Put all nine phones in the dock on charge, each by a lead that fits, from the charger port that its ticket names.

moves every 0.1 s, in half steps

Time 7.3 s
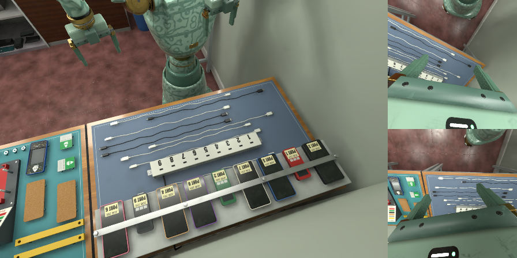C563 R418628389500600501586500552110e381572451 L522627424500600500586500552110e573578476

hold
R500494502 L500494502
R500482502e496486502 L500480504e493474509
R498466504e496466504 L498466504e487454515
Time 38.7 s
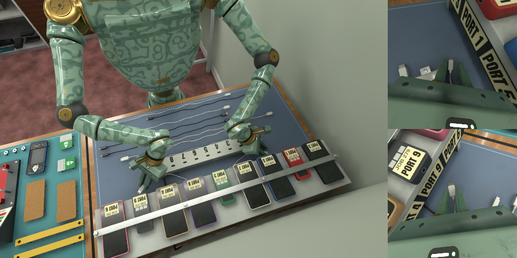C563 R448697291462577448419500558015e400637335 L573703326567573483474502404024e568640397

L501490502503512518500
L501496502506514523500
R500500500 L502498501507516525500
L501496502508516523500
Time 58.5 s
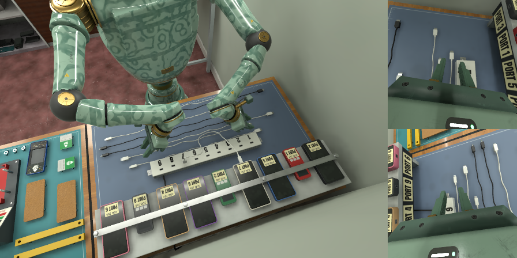C563 R448684321443577471464508593029e412615330 L557687352568572511515501401032e557629405

R477532493506488519500 L509524500499484497500
R475542492505490516500 L510524498499486497500
R471552487 L513530497499490497500
R469554487501498503500 L512534499498494499500
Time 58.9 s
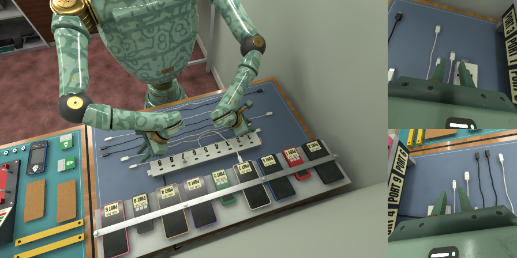C563 R442693319436571470457500590029e412622332 L560694352568571519525501403032e553632404

R479534492 L509522500
L502506501
R500500500
hold
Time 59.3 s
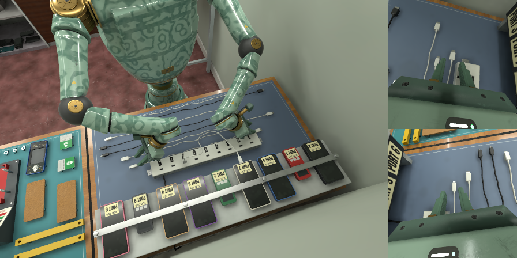C563 R440698317436571470457500590029e410626333 L561696352568571519527500404032e552633404

R499500502500502500487
R498500499503512495500
R497502496504522488500
R493508496504522488500
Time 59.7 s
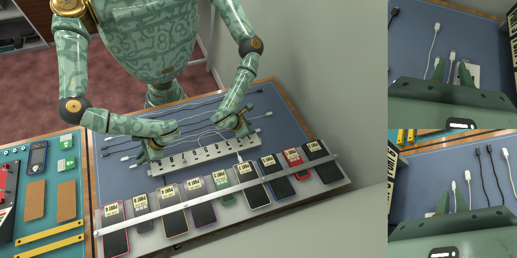C563 R439698317437574476465500594016e409626333 L561696352568571519526500404032e552633404

R490514497502516492500
R486516497502508496500
R483518498501502498500
R482520496
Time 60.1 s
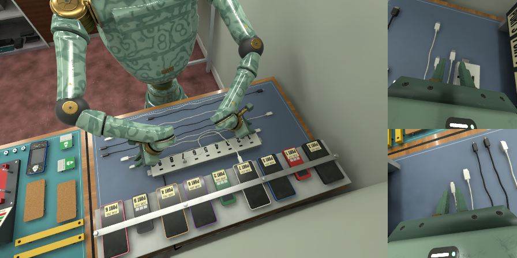C563 R437701316438576482472500596016e406628333 L561696352568571519526500404032e552633404

R482522496
R484520496
R486518497e488518510
R489518499
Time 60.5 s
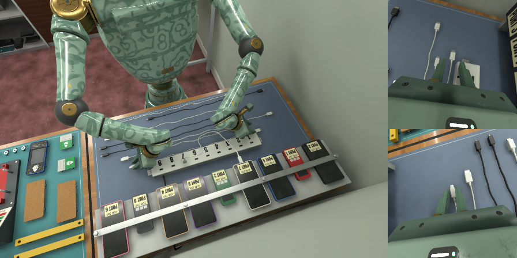C563 R433706315438577482472500596016e403631335 L561696352568571519526500404032e552633404

R494516499
R500508500
R500506500
hold
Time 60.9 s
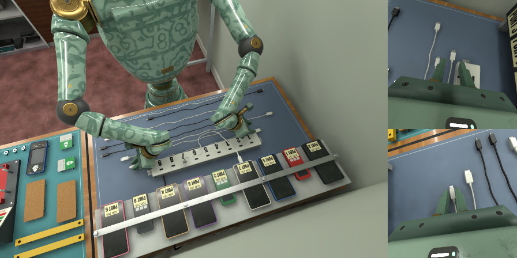C563 R432708315438576482472500596016e403632336 L561696352568571519526500404032e552633404

hold
R500504500
R500502500501500498484
hold
hold
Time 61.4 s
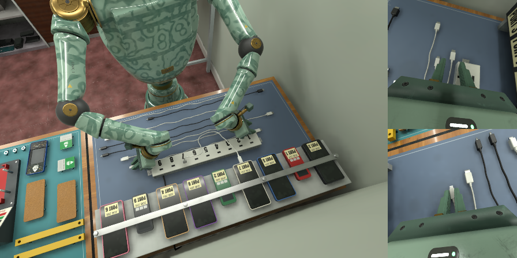C563 R432708315438576482472500596011e403632336 L561696352568571519526500404032e552633404

hold
R502500501
R505490503
R513476504
R520468505
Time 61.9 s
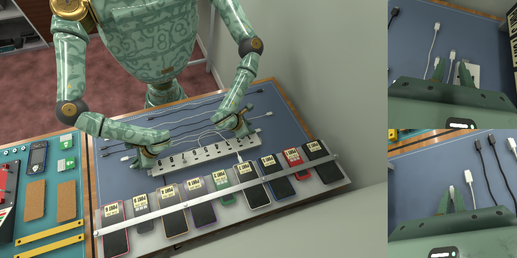C563 R434705315438577482472500596011e403631335 L561696352568571519526500404032e552633404

R525464508
R529462510
R527466509
R517478506
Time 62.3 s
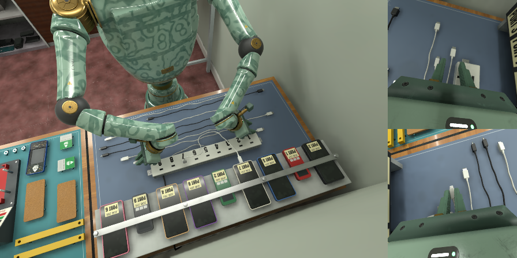C563 R439699317438577482472500596011e407626333 L561696352568571519526500404032e552633404

hold
hold
R500500500
hold
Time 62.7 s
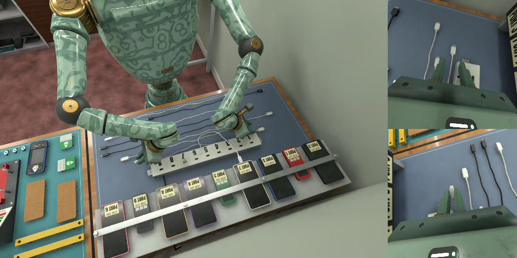C563 R440697317438577482472500596011e408625333 L561696352568571519526500404032e552633404

hold
hold
L517500506493498510488
L535502511486496520500
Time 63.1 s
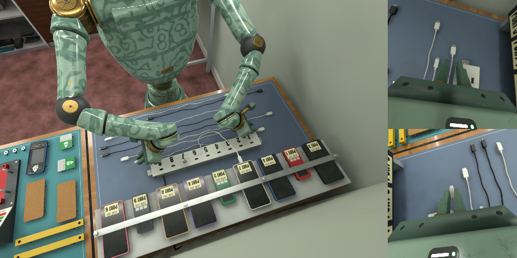C563 R440697317438577482472500596011e408626333 L563697352564575517528498404020e554633405

L540504513483496521500
L533508510487498516500
L523514507494498508500
L518520504
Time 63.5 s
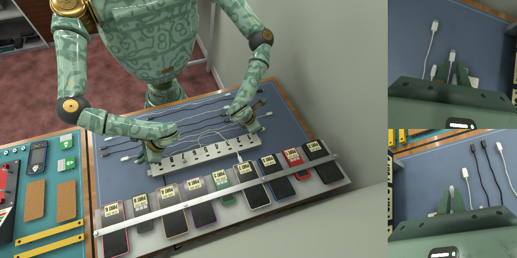C563 R440697317438577482472500596011e408626333 L570699354557582512530493405020e563632413

L518522504
L518522504
L515522505
L511522505
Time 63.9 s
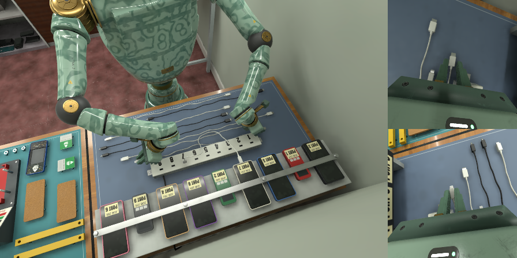C563 R440697317438577482472500596011e408626333 L573704355557581512530493405020e562634414

L508520502
L504516502
L502508501
hold
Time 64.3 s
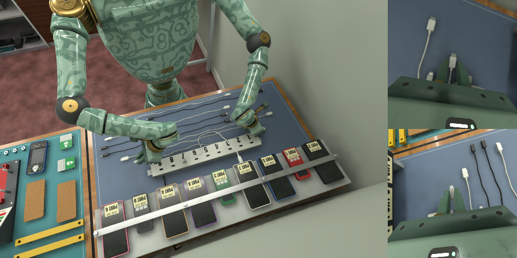C563 R440697317438577482472500596011e408625333 L574707355557581512530493405020e561635414

hold
L499504502499500502500
L499502502499500502480
hold
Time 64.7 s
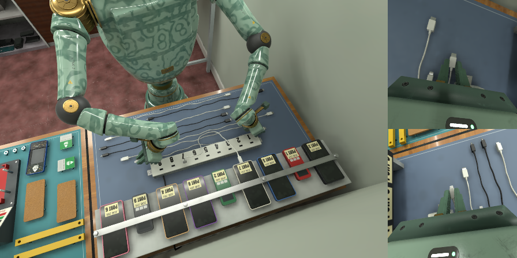C563 R440697317438577482472500596011e408626333 L574707355557582512530493405015e562635414

hold
L502500501
L500498500
L496488500
L487474498
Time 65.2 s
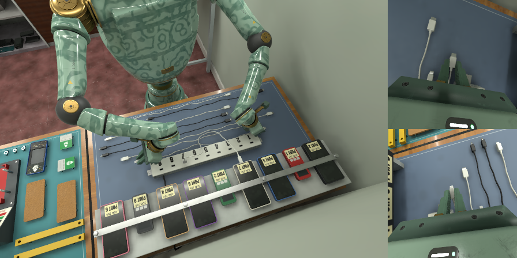C563 R440697317438577482472500596011e408626333 L573705355556582512530493405015e562635414

L481466497
L478464495
L476462495
L474462494
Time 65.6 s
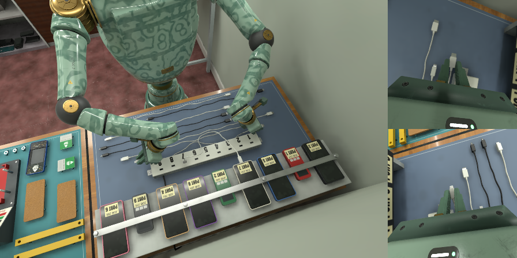C563 R440697317438577482472500596011e408626333 L569697354556582511530493405015e563632413

L484476496
hold
L499500502
hold
R497500505 L496498509
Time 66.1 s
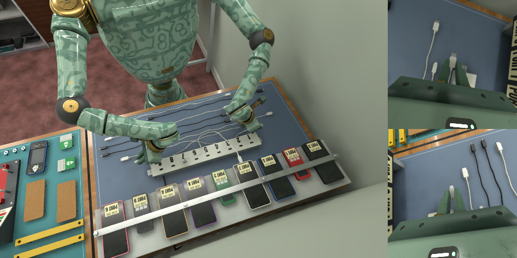C563 R440697317438577482472500596011e408626333 L567695354556582512530493405015e563631412

R489500535 L486498546
R481498564 L474498583
R480496571500496500500 L466494586497498501500
R481496564500494500500 L460488567496494504500
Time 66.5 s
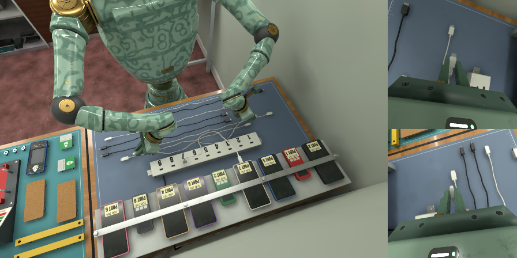C563 R437697328439577481470500596011e405624332 L562694367556582510530491405015e569631421

R483496552500490500500 L453482539492488507500
R484492541500486500500 L452478516487486509500
R486488529502484501500 L449472495481482511500
R489484517502480501500e489498499 L445468479478478513500
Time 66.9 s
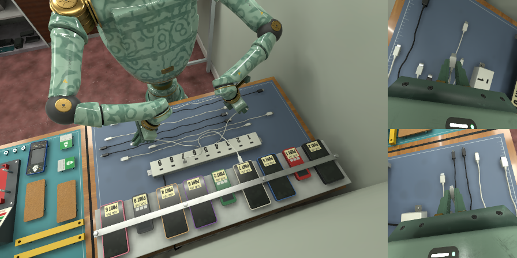C563 R434695337441577475461500592011e403622331 L552690372550586507540484410015e572629421

R493482505499476502500 L444468470474478516500
R493480496499474502500 L445468468474478516500
R494474490500472500500 L445468468474478516500
R496472487500472500500 L443472467474478516500
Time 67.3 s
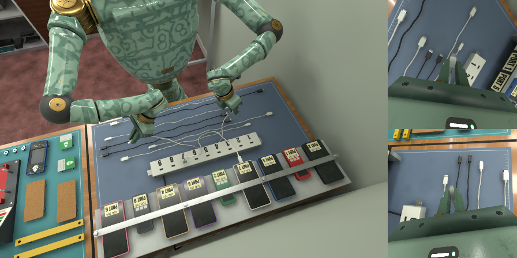C563 R432690337447577464443500582011e399620331 L539683365539592497557473422015e570626417

R495472484500472500500e482476496 L441478466472478515500
R495474484500472500500e480474495 L439484465472478515500
R495474484500472500500e473484500 L438490467474478516500
R494474486499472502500e467492504 L437494466474478516500
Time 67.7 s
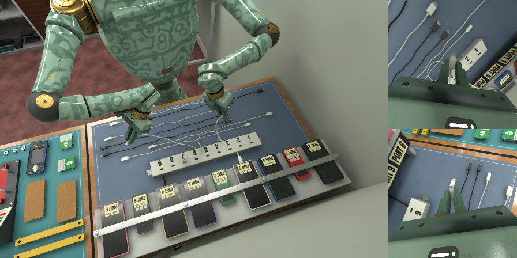C563 R431685333456577453427500568011e394616330 L526679357530594484572467439015e566627412

R495474484499472502500 L437496464472478515500
R494476481500474500500 L437498464472478515500
R493478479500474500500 L437496464472478515500
R493480479498472499500 L437496464472478515500
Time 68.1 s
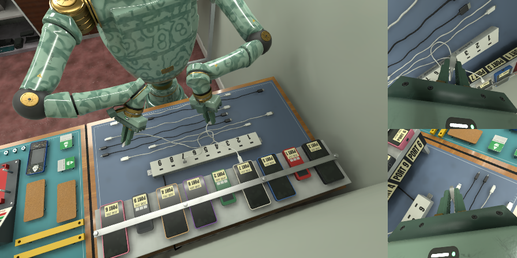C563 R430679329467577445414500552011e385615332 L512678349523592470585466460015e559631408

R491484478500472500500 L437496464474478516500
R490484475500472500500 L437496464474478516500
R491486473500472500500 L439496465471478517500
R491486473500472500500e443500525 L438496467471478517500
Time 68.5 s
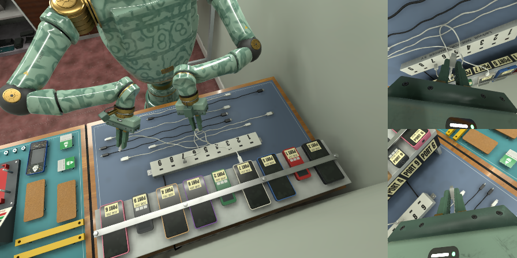C563 R428676323479577440405500532011e373615336 L499678341519587455594471483015e550636405

R490486475500470500500 L438494467472478515500
R490486475498470499500 L439494465473478513500
R491486473498472499500 L439494465472478515500
R491486473500472500500 L441496466472478515500
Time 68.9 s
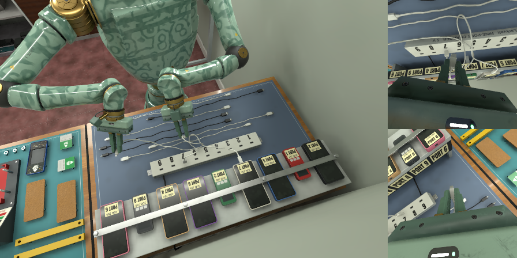C563 R426673318493577436401500511011e361612342 L485677333518579441598481505015e538641401

R493486474500472500500 L446500464472478515500
R493486474500470500500 L454504463475480514500
R490486475500470500500 L464514464478482513500e459504493
R490484475500472500500 L476526463479486510500
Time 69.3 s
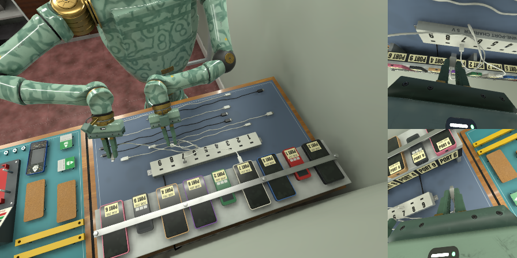C563 R424670312507577436401500489011e351607348 L475678325520569431597495523015e527644399

R492484476500472500500 L492542458486490506500
R493488479500474500500 L505550458491494504500
R496492487500484500500 L508534475
hold
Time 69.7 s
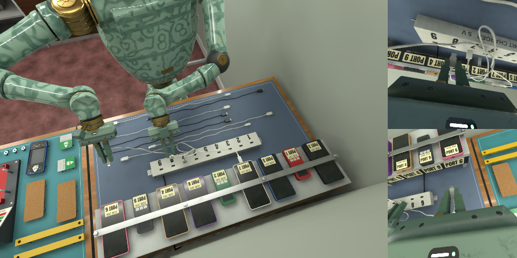C563 R423668307517577438404500473011e345604354 L474686317522564427596500529015e522644398

hold
hold
hold
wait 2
L502500501
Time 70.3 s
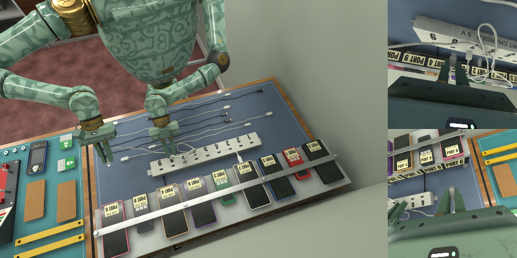C563 R423668307518577438404500472011e345604354 L474687317522564427596500528015e522644398

hold
L500500500
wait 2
L499508488492500498500
L498518477486500497500
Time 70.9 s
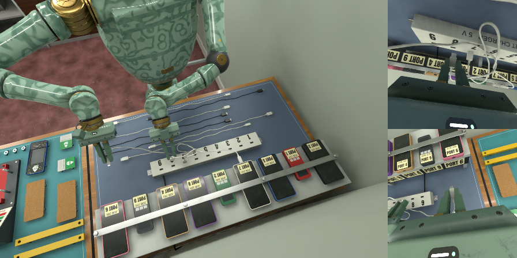C563 R423668307518577438404500472011e345604354 L474688315522561424596500529015e521644398

L497520479487500498500
L499520488494502499500
L499518497
L500514500498500499500
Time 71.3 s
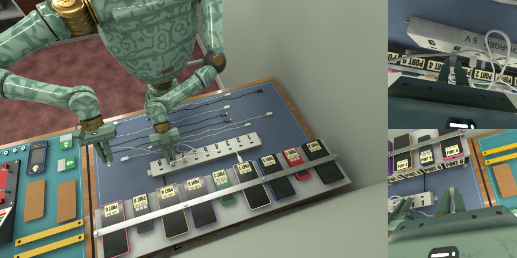C563 R423668307518577438404500472011e345604354 L474693312522558421596501528015e518644398

L500510500e495496497
L501506498
L502510496502500501500
L501516498504500502500
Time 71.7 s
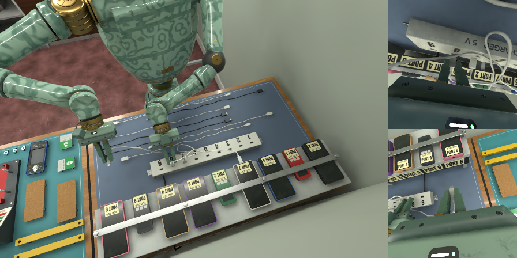C563 R423668307518577438404500472011e345604354 L474693312523557421596500528015e517644398

L501518498
hold
hold
L499518497
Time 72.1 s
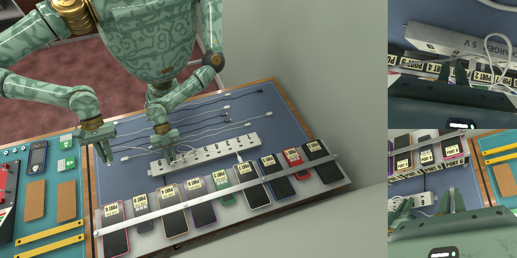C563 R423668307518577438404500472011e345604354 L474694312523557421596500528015e517644398

L499526497505500503500
hold
hold
hold
L500508500504502502500
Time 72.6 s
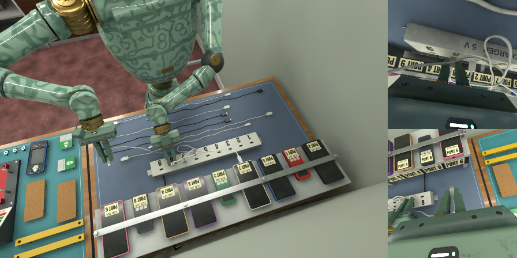C563 R423668307518577438404500472011e345604354 L474695312523557421596500529015e516644398

L499498502501502503500
L499496502
L499494502500500500500
hold
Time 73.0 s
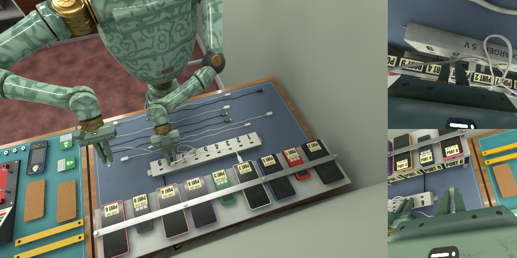C563 R423668307518577438404500472011e345604354 L475695312523558421596501528015e517645398

hold
L499494502500500500514
hold
L498496504
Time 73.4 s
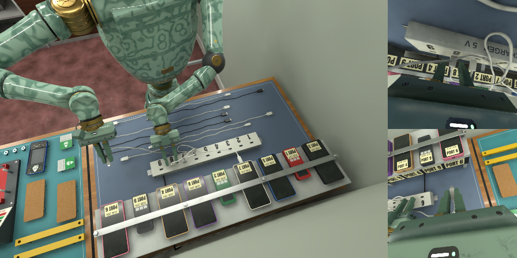C563 R423668307518577438404500472011e345604354 L474695312523558422596501528029e517644398

hold
L500498504
L493478528
L484456555e527514513
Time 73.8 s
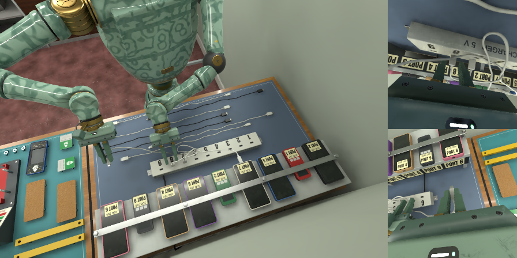C563 R423668307518577438404500472011e345604354 L474693314523558422596501528029e519645399

R511500505 L485440562e527514513
R524500505 L493434555e521514515
R541502507 L508436547e525512517
R559504512 L524442541e534510517
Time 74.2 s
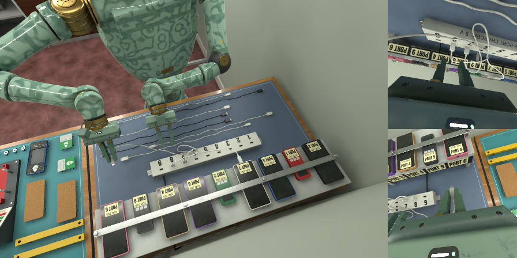C563 R427668308518577438404500472011e349605350 L471681325522558421596501528029e525648403

R580506518 L547454535e547508522
R595508521 L565466531e562504524
R604508521500498500500 L584480529e577498530
R607508523 L598490527e588492538
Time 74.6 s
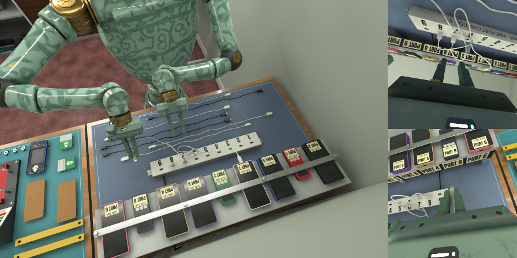C563 R448670312518577438404500472011e368611337 L485672334522558421596501528029e538649408

R609506523 L603494527e594482545
R609508523 L605498528e594474549
R605510519 L605498528e591470555
R597512513 L605498528e587464559
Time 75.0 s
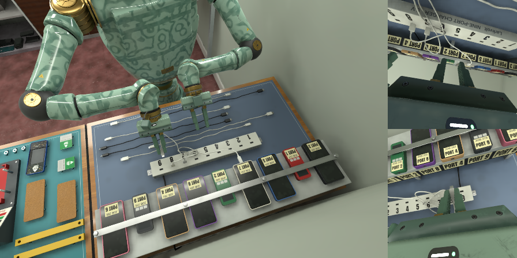C563 R471672317518577439404500472011e393617330 L508671340522558421596501528029e559644419

R586516498 L606496526e580458563
R572520485 L597496524e569458564
R552526463 L557498515e540474540
R532528449 L518500504
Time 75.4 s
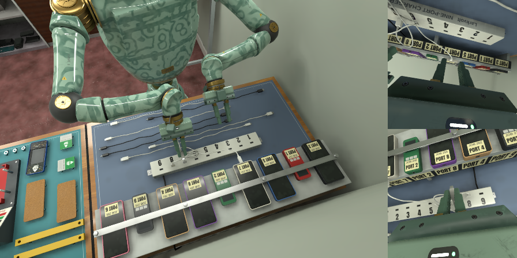C563 R488677313518577439404499472011e408620331 L527670345522557421596501528029e573636431

R513518462 L500500500
hold
R498498499
hold
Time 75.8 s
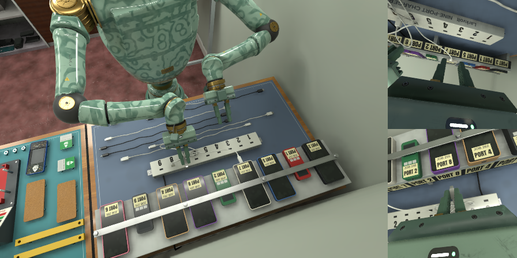C563 R490679309518577439404500471011e410621331 L527670345523557421596501528029e573636432

R498500499
hold
R504500493
R512498477
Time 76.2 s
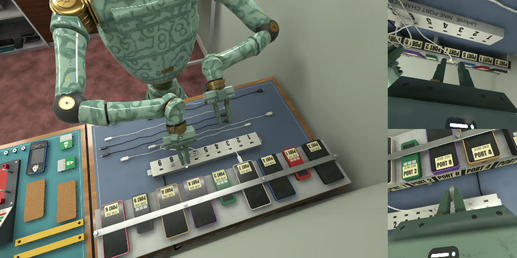C563 R490680308518577439404500471011e410621331 L527670344523558421596501528029e573636432

R519496462
R519496462
R513498469
R507498477
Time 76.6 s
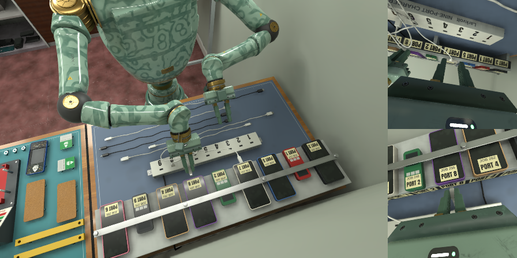C563 R494679300518577439404500472011e413620331 L527671344523558421596501528029e573636432

R503500486
R501502494
R501502494498500499500
R503502490498500499500
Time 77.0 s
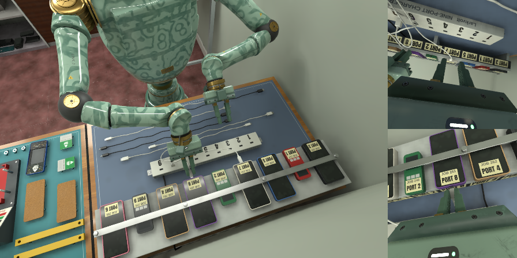C563 R494679298519577439404500471011e414620331 L527670345523557421596501528029e573636432

R503502486498500499500
hold
hold
hold
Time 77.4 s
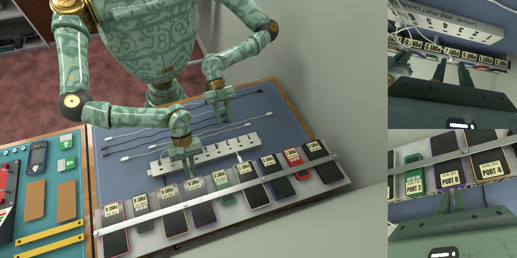C563 R495679297519576438404500471011e414620331 L527670345523557421596501528029e573636432

R501502489498500499500
R503502486496500498500
hold
hold
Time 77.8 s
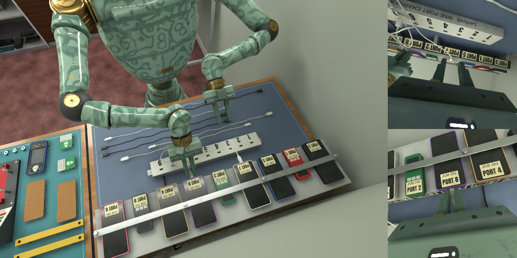C563 R495679297519576438404501471011e414620331 L527670345523557421596501528029e573636432

hold
R501500494500502500500
R497500501
R498500504500500500500
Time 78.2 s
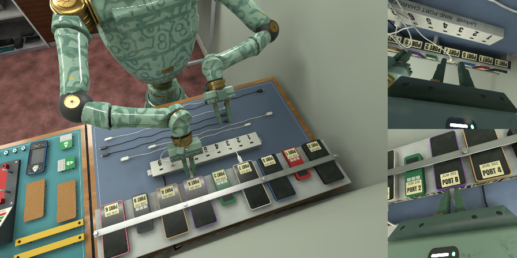C563 R495679297519576438404501471011e414620331 L527671344523558421596501528029e573636432

hold
hold
R499500502502500501514
hold
